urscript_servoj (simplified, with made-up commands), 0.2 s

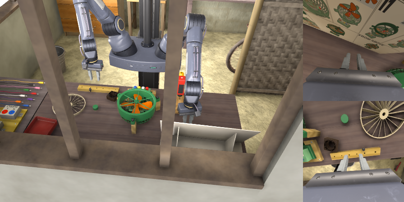R joints 14 21 1 131 -42 30 25, 325 -273 124, 0 1 -100, -4 -100 -1, 33. L joints 0 55 -16 72 -9 51 12, 582 278 92, 0 0 -100, 26 -97 0, 20. Torso joints 580. Base. Camera 1511 174 1085, -73 -7 -68, -10 99 1
right: servoj([0.2472, 0.3670, 0.0142, 2.2799, -0.7255, 0.5213, 0.4408])
right: rq_move(178)
left: servoj([-0.0057, 0.9644, -0.2728, 1.2579, -0.1591, 0.8875, 0.2129])
left: rq_move(208)
set_torso([0.580])
set_base([0.000, 0.000, 0.0000])

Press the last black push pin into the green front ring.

right: servoj([0.3613, 0.4033, -0.0289, 2.2679, -0.7820, 0.4494, 0.2857])
left: servoj([-0.0056, 0.9652, -0.2729, 1.2569, -0.1591, 0.8877, 0.2131])
set_base([0.000, 0.000, -0.0002])
